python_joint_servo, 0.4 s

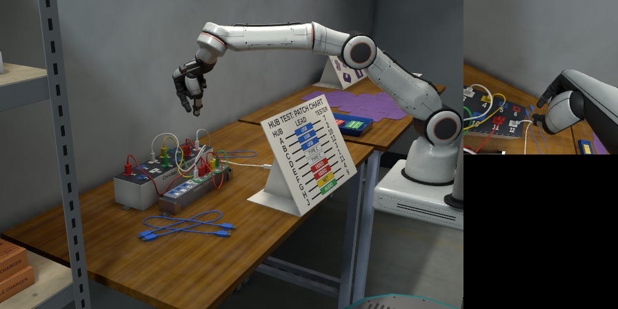R joints -35 44 47 -66 86 30, 765 320 1105, 3 -22 -97, 95 -29 9, 7, tips 21 46 176, 22 86 178, 9 62 105, -14 57 94, -30 55 85. Torso joints 507. Base. Camera -193 1623 1560, 49 -80 -36, -85 -53 1
arm.servo_j([-0.610, 0.775, 0.816, -1.154, 1.501, 0.529])
arm.gripper.move(0.007)
arm.move_thumb(0.021, 0.046, 0.176)
arm.move_index(0.022, 0.086, 0.178)
arm.move_middle(0.009, 0.062, 0.105)
arm.move_ring(-0.014, 0.057, 0.094)
arm.move_little(-0.030, 0.055, 0.085)
torso.move(0.507)
base.move(0.000, 0.000, 0.000)

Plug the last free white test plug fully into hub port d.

arm.servo_j([-0.477, 0.487, 1.078, -0.719, 1.161, 0.122])
